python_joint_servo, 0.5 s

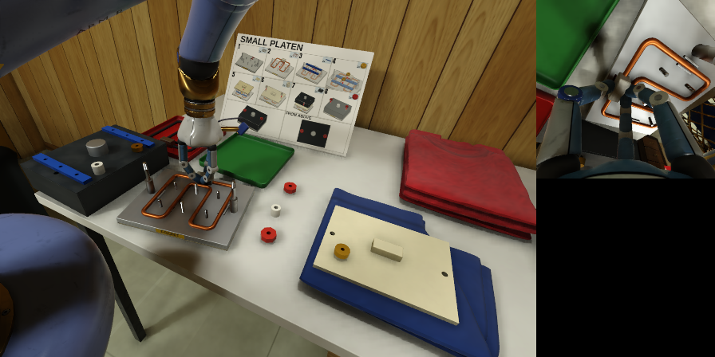R joints 31 63 54 100 -60 58 -142, 507 54 39, -10 -2 -99, -97 -20 10, 9, tips 0 -25 145, 5 3 146, -5 3 146. Torso joints 578. Camera 109 -271 416, 74 30 -60, 42 -90 7
arm.servo_j([0.540, 1.106, 0.942, 1.753, -1.041, 1.006, -2.479])
arm.gripper.move(0.009)
arm.move_thumb(0.000, -0.025, 0.145)
arm.move_index(0.005, 0.003, 0.146)
arm.move_middle(-0.005, 0.003, 0.146)
torso.move(0.578)

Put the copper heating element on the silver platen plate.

arm.servo_j([0.538, 1.107, 0.941, 1.750, -1.041, 1.008, -2.480])
arm.gripper.move(0.020)
arm.move_thumb(0.000, -0.035, 0.145)
arm.move_index(0.011, 0.006, 0.146)
arm.move_middle(-0.011, 0.006, 0.146)
